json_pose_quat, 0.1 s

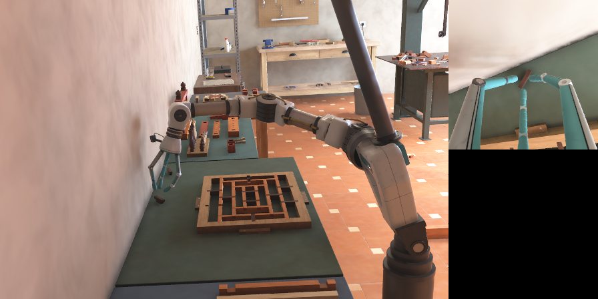R 853 -279 60, 32 13 -94, -73 -59 -33, 30, tips 0 -21 200, 19 11 200, -19 11 199. Base. Camera 548 1380 710, 3 -96 -29, -100 -1 -6
{"arm": {"position": [0.853, -0.279, 0.060], "rotation": [0.129, -0.885, 0.432, -0.118], "gripper": 0.030, "thumb": [0.000, -0.021, 0.200], "index": [0.019, 0.011, 0.200], "middle": [-0.019, 0.011, 0.199]}, "base": [0.000, 0.000, 0.000]}

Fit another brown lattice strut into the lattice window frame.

{"arm": {"position": [0.859, -0.280, 0.047], "rotation": [0.126, -0.890, 0.420, -0.127], "thumb": [0.000, -0.022, 0.199], "index": [0.019, 0.011, 0.199], "middle": [-0.018, 0.011, 0.199]}}
